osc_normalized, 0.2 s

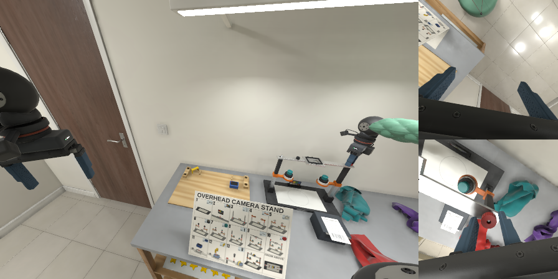R 479 -904 328, -2 -2 -100, 21 -98 1, 36. L 499 252 538, 0 0 -100, 0 100 0, 110. Base. Camera 145 -30 798, 83 -25 -50, -29 -96 0

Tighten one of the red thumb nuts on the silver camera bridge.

[0.003, -0.007, -0.003, 0.019, 0.010, 0.560, 0.35, 0.000, 0.000, 0.000, 0.000, 0.000, 0.000, -1.00, 0.000, 0.000, 0.000]
